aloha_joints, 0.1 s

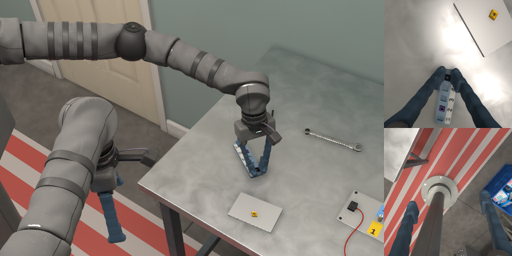R joints 102 38 -89 123 -114 112 -142, 400 -115 250, 0 0 -100, 18 -98 0, 124. L joints 77 20 -91 46 -111 83 -69, 708 175 22, 7 -19 -98, -94 -35 0, 11. Camera 638 -670 1047, -8 70 -71, 100 5 -7
[1.351, 0.354, -1.585, 0.806, -1.929, 1.442, -1.201, 0.09, 1.782, 0.667, -1.552, 2.144, -1.991, 1.961, -2.482, 1.00]

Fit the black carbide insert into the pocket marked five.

[1.351, 0.354, -1.585, 0.806, -1.929, 1.442, -1.201, 0.21, 1.782, 0.667, -1.552, 2.144, -1.991, 1.961, -2.482, 1.00]
